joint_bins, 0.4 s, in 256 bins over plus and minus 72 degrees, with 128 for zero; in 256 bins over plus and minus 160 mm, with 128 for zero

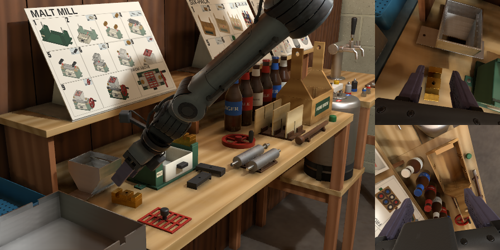R joints -36 117 19 117 -60 10 -124, 396 -419 1174, 3 2 -100, -98 22 -2, 94. L joints -19 58 -17 77 -6 -8 -113, 397 583 874, 64 10 -76, 16 -99 0, 47. Torso joints 709. Base. Camera -347 1329 1332, 57 -76 -30, -80 -60 0

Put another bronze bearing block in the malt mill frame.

128 128 128 128 128 128 128 255 130 126 127 125 127 130 127 127 128 128 128 128
